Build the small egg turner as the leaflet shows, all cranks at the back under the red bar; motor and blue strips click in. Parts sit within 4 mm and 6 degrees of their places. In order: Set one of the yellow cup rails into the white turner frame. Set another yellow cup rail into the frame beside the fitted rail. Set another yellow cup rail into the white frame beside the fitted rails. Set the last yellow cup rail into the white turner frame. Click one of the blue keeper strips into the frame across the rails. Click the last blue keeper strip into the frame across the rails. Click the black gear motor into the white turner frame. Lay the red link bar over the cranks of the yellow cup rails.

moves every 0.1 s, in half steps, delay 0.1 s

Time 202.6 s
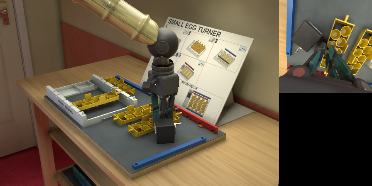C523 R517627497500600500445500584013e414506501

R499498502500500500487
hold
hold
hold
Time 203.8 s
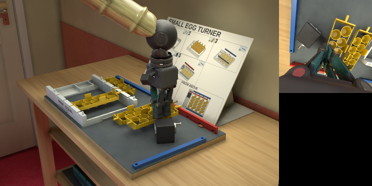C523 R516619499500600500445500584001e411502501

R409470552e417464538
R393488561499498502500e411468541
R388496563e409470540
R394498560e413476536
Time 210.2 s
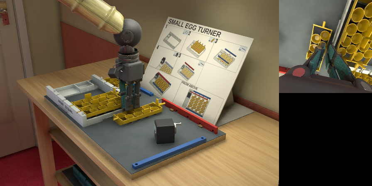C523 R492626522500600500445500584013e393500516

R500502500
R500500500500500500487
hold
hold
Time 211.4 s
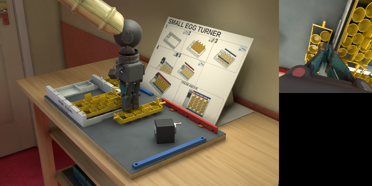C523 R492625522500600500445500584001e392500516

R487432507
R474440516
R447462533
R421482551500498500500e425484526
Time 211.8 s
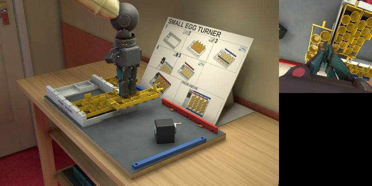C523 R489612524500600500445500584001e385495515

R401492563e413488531
R393496570e424470503
R391500569e441454474
R396500565e458450460
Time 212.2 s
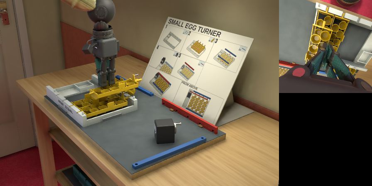C523 R469610537501600500445501583001e368490519

R410502559501498503500e476458460
R427506548e481476476
R456512529e487494495
R479516514e495502504
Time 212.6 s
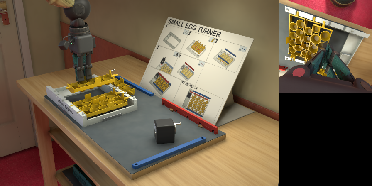C523 R450611550500600500444500583001e360482513

R493512505e504502502
R499504502e503500499
hold
hold
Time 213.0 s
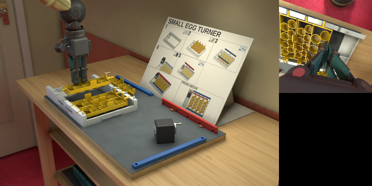C523 R447614552499600500444500583001e359482513

hold
hold
hold
hold
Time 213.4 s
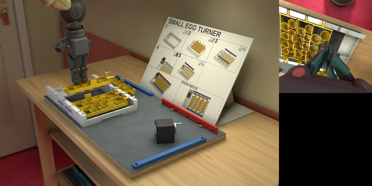C523 R447613552499600500444500583001e359482513

hold
hold
R499510497
R497520496
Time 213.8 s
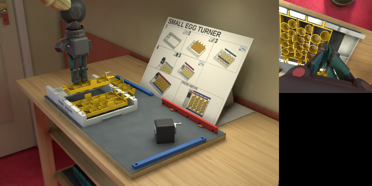C523 R447613552499600500444500583001e359482513

R498530499
R498534499
R499532497
R503524495
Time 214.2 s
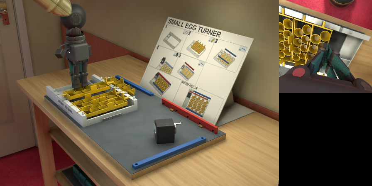C523 R447619551499600500444500583001e362484515

R502514496
R500508500
hold
hold
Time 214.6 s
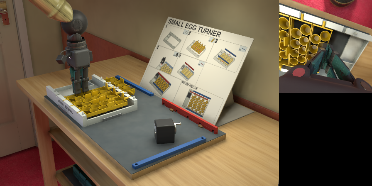C523 R447623551499600500444500583001e364485515

hold
hold
hold
R498500499500500500510
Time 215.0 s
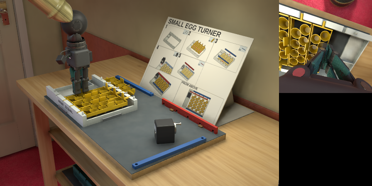C523 R447623551500600500444500583001e364485515

R498500499500500500506
hold
hold
R500498500
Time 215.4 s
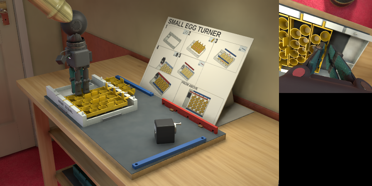C523 R447623551500600500444500583016e364485515

hold
hold
R500500500
hold
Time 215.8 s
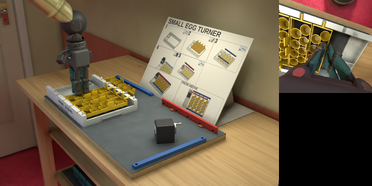C523 R447623550500600500444500583012e364485515

hold
hold
hold
hold
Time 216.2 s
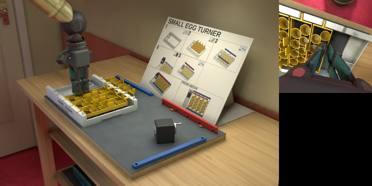C523 R447623551500600500444500583012e364485515

hold
hold
hold
hold
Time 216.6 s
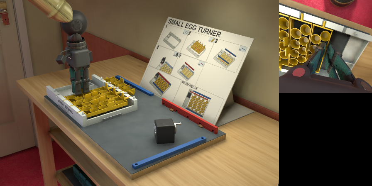C523 R447623551500600500444500583012e364485515

hold
hold
hold
hold
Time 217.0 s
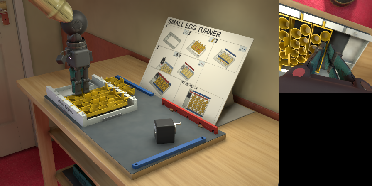C523 R447623551500600500444500583012e364485515

hold
hold
hold
hold
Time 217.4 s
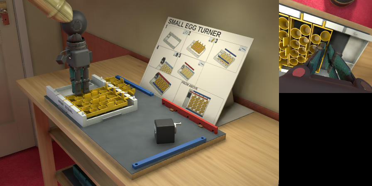C523 R447623551500600500444500583012e364485515

hold
hold
hold
R500492500
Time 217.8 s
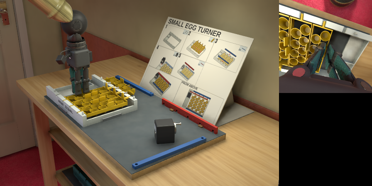C523 R447623551500600500444500583012e364485515

R500480500
R498466499
R498458499500498500518
R503468504500496500500
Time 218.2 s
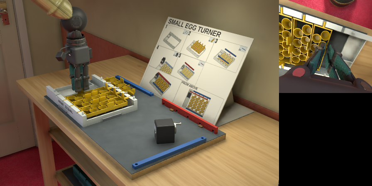C523 R447619550500600500444500583012e363483514

R509486509500490500500
R525496522500470500500e523506499
R540500537500450500500e548512496
R553502553498430499500
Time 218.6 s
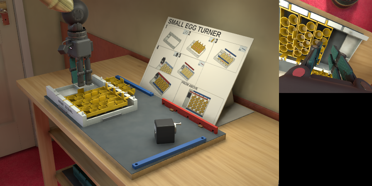C523 R450615553500600500435500576030e364483512

R566502564500416500500
R572500569500410500500
R573500568500408500500e595540487
R572500569500406500500e591546489
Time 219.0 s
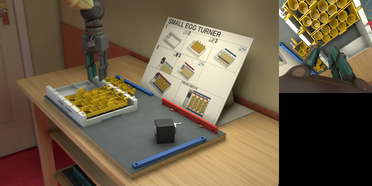C523 R463615566500600499403500526030e382488509

R568500568503410499500e588552492
R560504558503424499500
R547508545503440499500
R528514528501462498500
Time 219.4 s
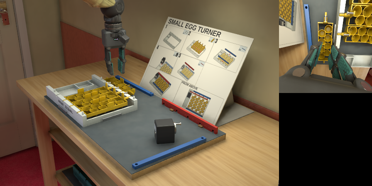C523 R478615580500600499408499461030e401499508

R511516513501482498500
R500510504
hold
hold
